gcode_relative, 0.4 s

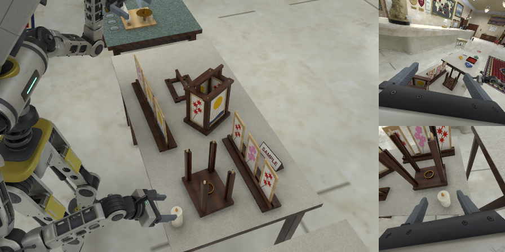R 525 -200 880, 66 39 -64, 51 -86 0, 71. L 384 344 1290, 84 -51 -21, -53 -85 -4, 110. Base. Camera 624 -727 1860, -4 67 -74, 100 6 0

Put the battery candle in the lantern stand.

T1 G91 G1 X14.0 Y7.7 Z-33.4
